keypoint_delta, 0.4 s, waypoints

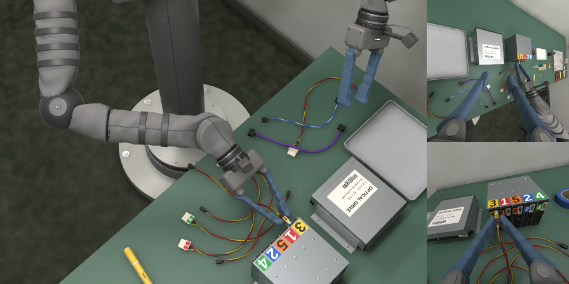R 123 1370 514, 63 43 -64, -71 1 -70, 6. L 280 1208 730, -16 77 -62, -76 -50 -42, 42. Camera 1456, -2 89 46, 100 2 0

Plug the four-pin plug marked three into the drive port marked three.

R506501492496497494505497503 L500500500
